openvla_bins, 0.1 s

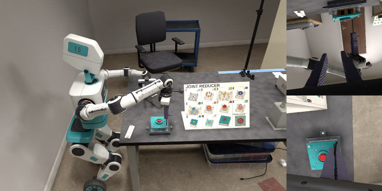R 144 130 1276, 6 81 58, -25 57 -78, 3. L 31 -14 1457, 3 58 -82, 100 -6 -1, 36. Base. Camera 990, -6 -82 -57

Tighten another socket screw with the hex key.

128 129 128 128 128 128 0 128 128 128 128 128 128 72 128 128 128
